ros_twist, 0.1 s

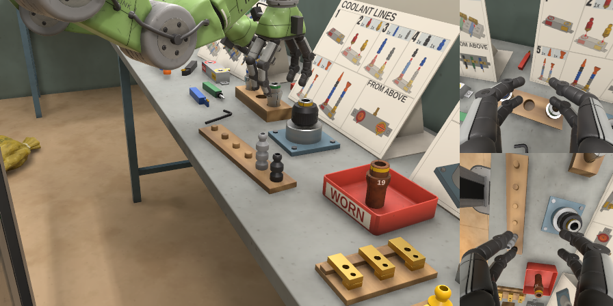R 483 -32 161, 0 0 -100, 97 26 0, 75, tips 18 -45 147, 18 45 146, -18 45 147, -18 -45 147. L 567 221 155, 76 23 -60, 29 -96 0, 37, tips 18 27 146, 18 -26 146, -18 -31 147, -18 31 146. Base. Camera 63 -880 456, 31 84 -43, 94 -35 0

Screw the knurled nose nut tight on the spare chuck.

right_twist: {linear: {x: -0.017, y: -0.001, z: 0.002}, angular: {x: 0.00, y: 0.00, z: 0.00}}
right_gripper: {position: 0.075}
right_thumb: {thumb_x: 0.000, thumb_y: 0.000, thumb_z: 0.000}
right_index: {index_x: 0.000, index_y: 0.000, index_z: 0.000}
right_middle: {middle_x: 0.000, middle_y: 0.000, middle_z: 0.000}
right_ring: {ring_x: 0.000, ring_y: 0.000, ring_z: 0.000}
left_twist: {linear: {x: 0.000, y: 0.000, z: 0.000}, angular: {x: 0.00, y: 0.00, z: 0.00}}
left_gripper: {position: 0.038}
left_thumb: {thumb_x: 0.000, thumb_y: 0.000, thumb_z: 0.000}
left_index: {index_x: 0.000, index_y: 0.000, index_z: 0.000}
left_middle: {middle_x: 0.000, middle_y: 0.000, middle_z: 0.000}
left_ring: {ring_x: 0.000, ring_y: 0.000, ring_z: 0.000}
cmd_vel: {linear: {x: 0.000, y: 0.000}, angular: {z: 0.00}}
